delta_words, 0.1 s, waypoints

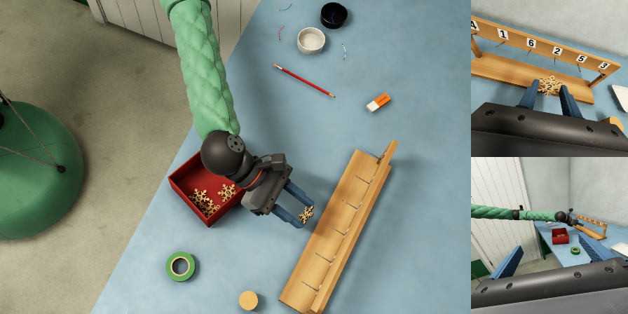R -437 763 51, 70 7 71, 71 -11 -69, 110. L 131 946 262, 76 48 -43, -47 -5 -88, 41. Camera 1042, 0 93 38, 100 0 0

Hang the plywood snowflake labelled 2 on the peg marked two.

R up 1 L right 6 down 1 near 5 cw 1 tipright 2 close 4
